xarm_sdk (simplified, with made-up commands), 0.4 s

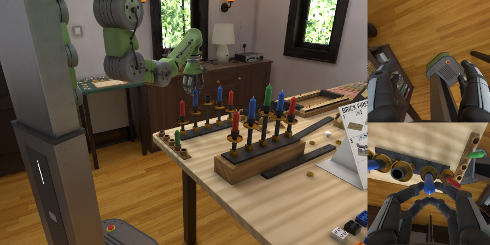R 532 -162 220, -1 1 -100, -99 16 1, 15, tips 19 -14 146, 18 17 146, -18 6 146, -18 -4 146. L 129 464 99, 0 0 -100, 70 -71 0, 126, tips 18 74 147, 18 -74 147, -18 -74 147, -18 74 147. Base. Camera -508 -865 599, 74 54 -40, 59 -81 -2
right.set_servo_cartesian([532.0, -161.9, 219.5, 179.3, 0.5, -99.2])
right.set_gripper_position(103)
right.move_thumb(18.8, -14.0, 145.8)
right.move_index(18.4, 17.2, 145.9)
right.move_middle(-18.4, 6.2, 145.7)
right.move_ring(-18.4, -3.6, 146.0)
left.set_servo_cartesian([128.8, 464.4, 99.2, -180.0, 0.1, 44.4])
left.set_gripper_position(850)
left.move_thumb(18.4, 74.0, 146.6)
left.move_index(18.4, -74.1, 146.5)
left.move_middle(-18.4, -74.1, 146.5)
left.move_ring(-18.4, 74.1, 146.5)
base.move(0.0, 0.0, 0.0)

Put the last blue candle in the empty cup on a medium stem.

right.set_servo_cartesian([531.9, -161.8, 208.7, 179.3, 0.6, -99.2])
right.set_gripper_position(2)
right.move_thumb(18.8, 4.9, 137.0)
right.move_index(18.4, -10.8, 132.1)
right.move_middle(-18.4, -20.1, 129.4)
right.move_ring(-18.4, 24.3, 128.4)
left.set_servo_cartesian([128.7, 464.4, 99.2, -179.9, 0.0, 44.4])
base.move(0.0, 0.1, 0.0)
